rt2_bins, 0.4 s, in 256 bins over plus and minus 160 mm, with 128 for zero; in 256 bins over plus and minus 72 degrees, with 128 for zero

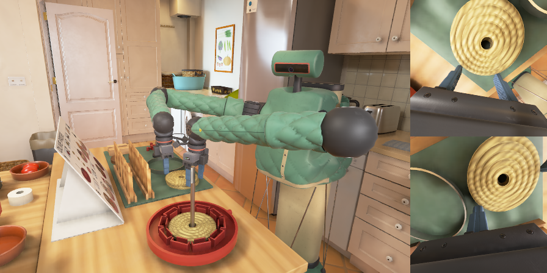R 668 -186 37, -2 5 -100, 31 95 4, 0. L 617 -54 37, 2 -4 -100, -94 -34 0, 72. Base. Camera 1151 674 476, -60 -75 -28, -79 62 2

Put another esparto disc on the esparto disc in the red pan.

0 128 129 133 128 128 128 255 128 127 133 128 129 128 89 128 128 128
